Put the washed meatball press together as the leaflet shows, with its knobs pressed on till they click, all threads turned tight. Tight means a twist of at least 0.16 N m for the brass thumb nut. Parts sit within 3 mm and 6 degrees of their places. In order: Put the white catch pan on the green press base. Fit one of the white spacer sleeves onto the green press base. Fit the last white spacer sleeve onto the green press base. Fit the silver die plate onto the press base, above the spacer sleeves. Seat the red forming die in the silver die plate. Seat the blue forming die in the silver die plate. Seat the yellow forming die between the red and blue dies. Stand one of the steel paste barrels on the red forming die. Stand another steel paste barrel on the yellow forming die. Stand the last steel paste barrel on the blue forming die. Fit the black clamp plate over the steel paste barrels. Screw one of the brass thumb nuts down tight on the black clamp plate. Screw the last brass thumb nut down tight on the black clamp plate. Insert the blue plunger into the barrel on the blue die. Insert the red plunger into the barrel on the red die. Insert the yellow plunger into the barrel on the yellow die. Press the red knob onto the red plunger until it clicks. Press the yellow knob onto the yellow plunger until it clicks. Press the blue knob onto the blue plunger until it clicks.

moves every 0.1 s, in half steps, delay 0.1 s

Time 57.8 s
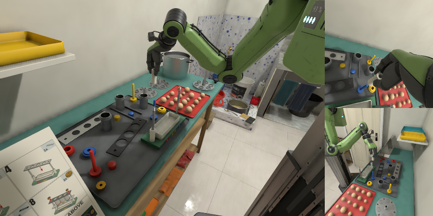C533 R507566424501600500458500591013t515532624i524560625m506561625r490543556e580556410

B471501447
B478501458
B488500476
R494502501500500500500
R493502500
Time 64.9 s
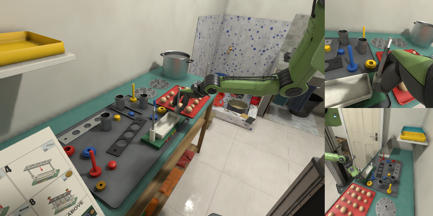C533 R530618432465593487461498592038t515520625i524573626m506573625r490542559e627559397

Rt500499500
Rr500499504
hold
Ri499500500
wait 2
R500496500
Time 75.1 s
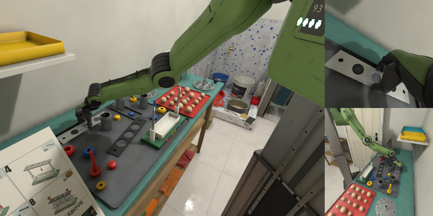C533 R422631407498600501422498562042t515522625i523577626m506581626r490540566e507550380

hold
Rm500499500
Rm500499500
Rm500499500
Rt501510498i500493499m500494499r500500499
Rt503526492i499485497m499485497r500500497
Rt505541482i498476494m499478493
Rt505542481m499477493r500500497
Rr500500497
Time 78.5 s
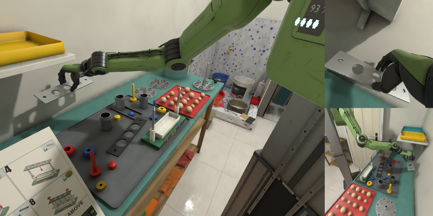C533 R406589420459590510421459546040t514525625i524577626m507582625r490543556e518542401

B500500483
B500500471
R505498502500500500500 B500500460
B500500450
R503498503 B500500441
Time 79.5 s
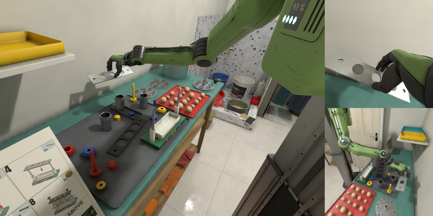C533 R448589468464590523439459568040t514525625i524577626m507582625r490543556e549542416

B501500416
B501500417
B501500421
R500496497 B501500425
B501501430
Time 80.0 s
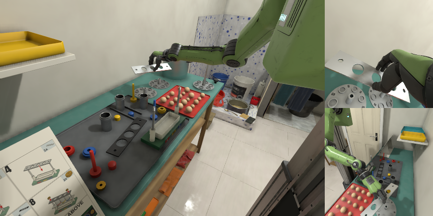C533 R500590501472590532462459583040t514525625i524577626m507582625r490543556e581542421

B501501437
B501501445
R498496499 B501501454
R496496498 B501501465
B501501476
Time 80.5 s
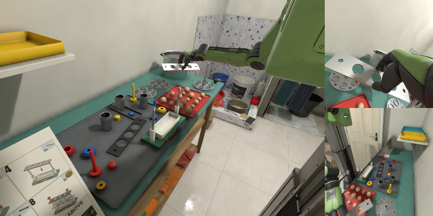C533 R543589513480590538481459589040t514525625i524577626m507582625r490543556e604542418

R496498499 B501501487
R494498500
hold
R498498499
hold
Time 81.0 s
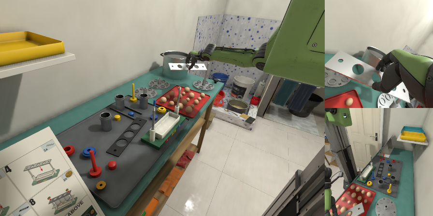C533 R551589515482590539485459590040t514525625i524577626m507582625r490543556e608542417

hold
hold
R482504481499496497500 B500500500
R462512459496494494500
R446516438493490491500
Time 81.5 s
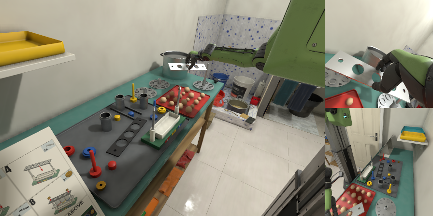C533 R550590514482591538484459590040t514525625i524577626m507582625r490543556e608543416

R437514426493488491500
R434514417491488490500
R434510412491486490500
R437506409491486490500
R438504405491484490500
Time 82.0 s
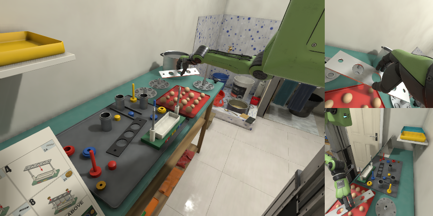C533 R535594495486595530472468590040t514525625i524577626m507582625r490543556e604550409

R444498403491484490500
R447494400490484492500
R451488399490484492500
R456484399490482492500
R458480398492482493500
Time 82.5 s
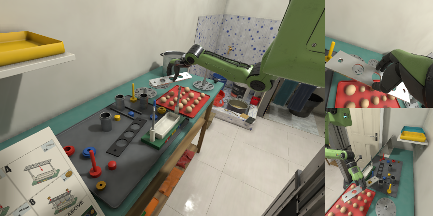C533 R520592468491598519456479587040t514525625i524577626m507582625r490543556e598559397

R463476395492480493500
R470470395492480493500
R476466396490480492500
R482462396489480494500
R489458396491480495500
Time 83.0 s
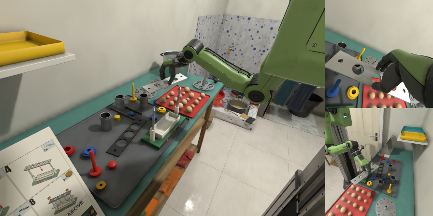C533 R513586444495599512441487580040t514525625i524577626m507582625r490543556e594564387

R494456398491480495500
R500454400491478495500
R506456407492480497500
R512462415492480497500
R511488434494484498500
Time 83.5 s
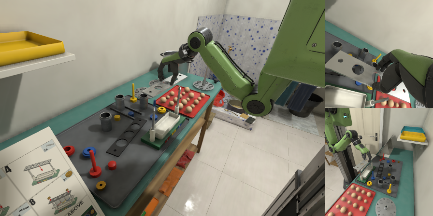C533 R513575418497600504427495569040t514525625i524577626m507582625r490543556e587568373

R508514454496488499500
R504534476
R501536492498498499500
R499524497
R500510500
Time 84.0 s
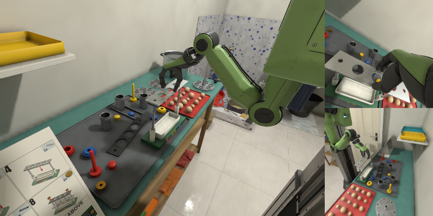C533 R515578408498600501421498562040t514525625i524577626m507582625r490543556e589569363

R500500500
hold
hold
hold
R500502500
R500506500
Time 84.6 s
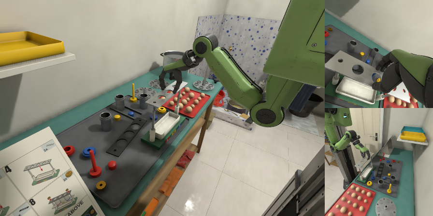C533 R515579408498600501421498562040t514525625i524577626m507582625r490543556e590569362

R500510500
R500510500
R501510498
R501510498
R500510500
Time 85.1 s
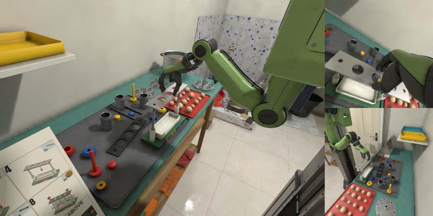C533 R515582408498600501421498562040t514525625i524577626m507582625r490543556e591569362

R500512500
R500512500
R500510500499500502500
R501510498
R501510498
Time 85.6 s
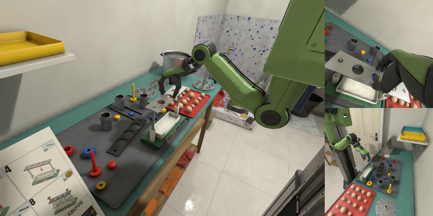C533 R515585408498600501422498562040t514525625i524577626m507582625r490543556e593569361

R500510500500500500500
R500510500
R500508500
hold
hold
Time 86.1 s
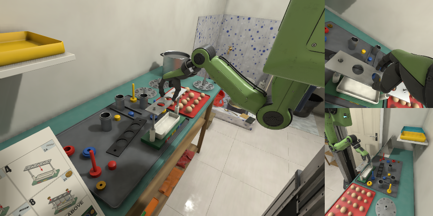C533 R515588408498600501422498562040t514525625i524577626m507582625r490543556e594569360

R500500500
R500514500
R500530500
R500544500
R500550500499500502500
R501554498
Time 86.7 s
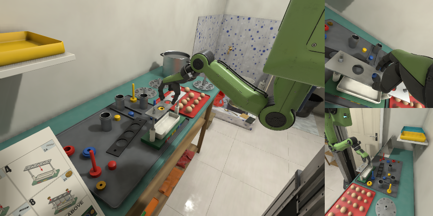C533 R515595408498600500422498562040t515525625i524577626m507582625r490543556e597569358

R501554498
R500550500
R500544500
R500534500
R500524500
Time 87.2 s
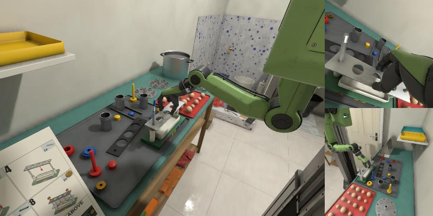C533 R515607408497600500422498562040t514525625i524577626m507582625r490543556e598569356

hold
R500502500
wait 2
Rt505538484i498479495m499479494r500500501
Rt502518494i499490498m499488497r500499504
Rt501493500i500503500m499499500r500499505
Rt500484500i500508500m499503500r500497507
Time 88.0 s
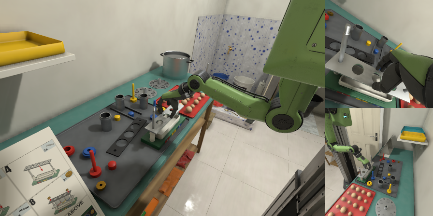C533 R515611408497600500422498562040t515524625i524577626m507582625r490542557e599569356

Rt501482500i500509500r500498507
R501502498m500504500r500499505
Rt500496500i500502500
Rt500501500
hold
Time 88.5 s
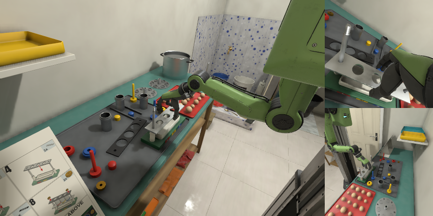C533 R515611408497600500422498562063t515508624i524585626m506585625r490540566e599569356

Ri500499500
R500490500
R500476500
R495460502500502500500
R492448505
R474458518
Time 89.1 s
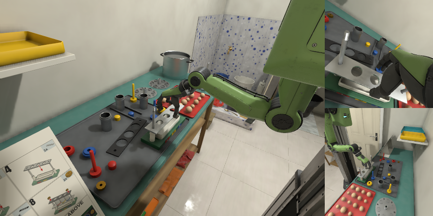C533 R515606408497600500422498562062t515508624i524585626m506585625r490540566e598569356

R447488536501500498500
R429512549
R426522552501498498500
R432520546
R442516537500498500500
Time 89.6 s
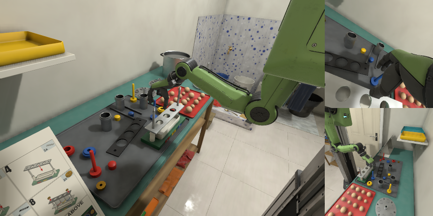C533 R502604417498600500422499562062t515509624i524585626m506585625r490540566e584569365

R453510530
R461506524
R474504518
R488502510
hold
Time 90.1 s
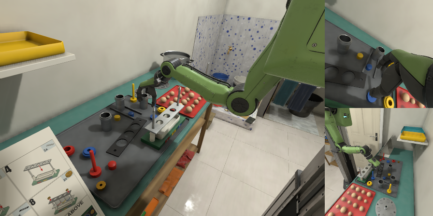C533 R490606425498600500421499561062t515509624i524585626m506585625r490540566e573566372

R500498500500498500500
R501500498
R500500500500500500500
R500500500 B500500503
B500500513
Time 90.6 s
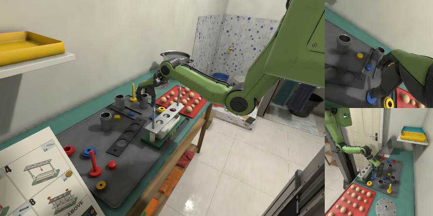C533 R490607425499600500421499561062t515509624i524585626m506585625r490540566e572566372

B500500529
R499500497 B500500544
R497500497 B500500556
B500500566
R498500499 B500500573
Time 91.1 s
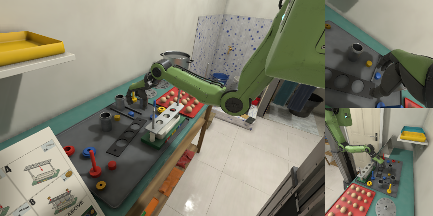C533 R478606414498600500415499552062t515509624i524585626m506585625r490540566e566566371

B500500577
R498500499500498500500 B500500576
B500500574
R500500500500500500500 B500500567
B500500558
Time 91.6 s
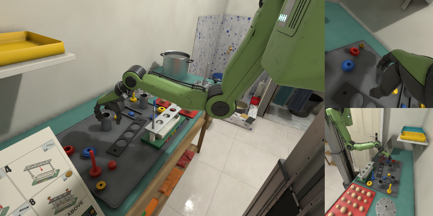C533 R454607383499600499404499527062t515509624i524585626m506585625r490540566e550566365

B500500545
B500500532
B499500517
R501500502
R503498503
